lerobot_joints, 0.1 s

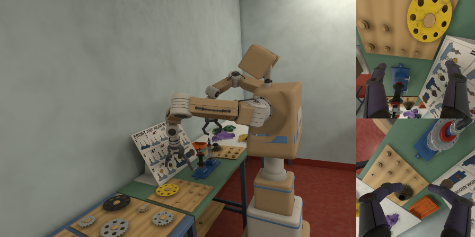R joints 117 14 -121 91 -65 25 123, 427 -175 979, 0 0 -100, 74 67 0, 48, tips 0 -33 130, 0 32 130. L joints 109 36 -124 95 -52 14 -18, 450 250 923, 10 -20 -97, 98 20 6, 126, tips 0 75 146, 0 -74 147. Torso joints 519. Base. Camera -199 1174 1426, 54 -81 -20, -84 -53 -11
{"right_j1.pos": 116.8, "right_j2.pos": 13.7, "right_j3.pos": -121.3, "right_j4.pos": 90.6, "right_j5.pos": -65.0, "right_j6.pos": 24.7, "right_j7.pos": 123.1, "right_grip.pos": 38, "right_thumb_x.pos": 0.0, "right_thumb_y.pos": -32.9, "right_thumb_z.pos": 130.1, "right_index_x.pos": 0.0, "right_index_y.pos": 32.0, "right_index_z.pos": 130.3, "left_j1.pos": 109.3, "left_j2.pos": 35.8, "left_j3.pos": -124.3, "left_j4.pos": 95.3, "left_j5.pos": -52.0, "left_j6.pos": 13.6, "left_j7.pos": -18.3, "left_grip.pos": 100, "left_thumb_x.pos": 0.0, "left_thumb_y.pos": 74.6, "left_thumb_z.pos": 146.2, "left_index_x.pos": 0.0, "left_index_y.pos": -74.3, "left_index_z.pos": 146.8, "t1.pos": 518.6, "forward.pos": 0.0, "left.pos": 0.0, "turn_left.pos": 0.0}

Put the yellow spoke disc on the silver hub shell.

{"right_j1.pos": 116.0, "right_j2.pos": 16.4, "right_j3.pos": -125.3, "right_j4.pos": 89.7, "right_j5.pos": -62.3, "right_j6.pos": 23.8, "right_j7.pos": 109.8, "right_grip.pos": 38, "right_thumb_x.pos": 0.0, "right_thumb_y.pos": -32.3, "right_thumb_z.pos": 130.6, "right_index_x.pos": 0.0, "right_index_y.pos": 32.1, "right_index_z.pos": 130.2, "left_j1.pos": 106.4, "left_j2.pos": 40.6, "left_j3.pos": -123.9, "left_j4.pos": 93.8, "left_j5.pos": -49.7, "left_j6.pos": 11.0, "left_j7.pos": -14.3, "left_grip.pos": 100, "left_thumb_x.pos": 0.0, "left_thumb_y.pos": 74.2, "left_thumb_z.pos": 146.0, "left_index_x.pos": 0.0, "left_index_y.pos": -73.5, "left_index_z.pos": 146.9, "t1.pos": 518.6, "forward.pos": 0.0, "left.pos": 0.0, "turn_left.pos": 0.0}
